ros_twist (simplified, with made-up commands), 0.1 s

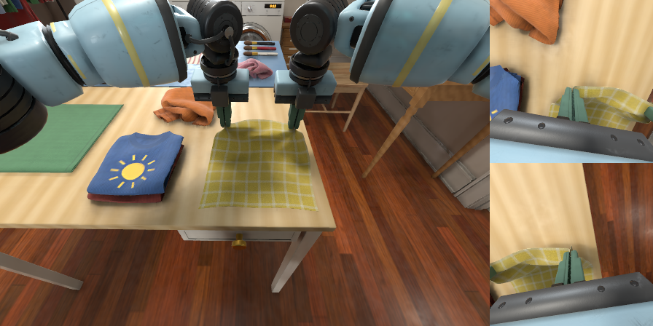R 625 -111 882, 12 -1 -99, -1 -100 1, 2. L 631 55 881, 11 0 -99, -1 -100 0, 2. Base. Camera 232 1 1172, 67 1 -75, 2 -100 0

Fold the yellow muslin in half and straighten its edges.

right_twist: {linear: {x: -0.096, y: 0.003, z: 0.052}, angular: {x: 0.00, y: -0.36, z: 0.00}}
right_gripper: {position: 0.000}
left_twist: {linear: {x: -0.096, y: -0.002, z: 0.060}, angular: {x: -0.04, y: -0.37, z: 0.00}}
left_gripper: {position: 0.001}
cmd_vel: {linear: {x: 0.000, y: 0.000}, angular: {z: 0.00}}
